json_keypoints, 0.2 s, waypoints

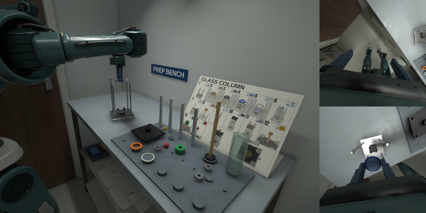R 514 -246 226, 1 0 -100, -80 -60 0, 46. L 393 137 338, 0 0 -100, 0 -100 0, 110. Base. Camera -299 -676 412, 91 22 -36, 25 -97 3
{"right": {"points": [513.1, -245.4, 346.5, 540.1, -226.2, 226.6, 487.5, -265.6, 226.4]}, "left": {"points": [393.0, 137.5, 458.4, 393.1, 72.5, 338.4, 393.0, 202.5, 338.3]}, "base": [0.0, 0.0, 0.000]}

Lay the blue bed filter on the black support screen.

{"right": {"points": [513.5, -245.4, 306.5, 536.3, -229.5, 186.5, 491.3, -262.4, 186.5]}, "left": {"points": [393.2, 137.4, 457.5, 393.3, 72.4, 337.6, 393.1, 202.4, 337.5]}, "base": [-0.5, -0.1, 0.000]}
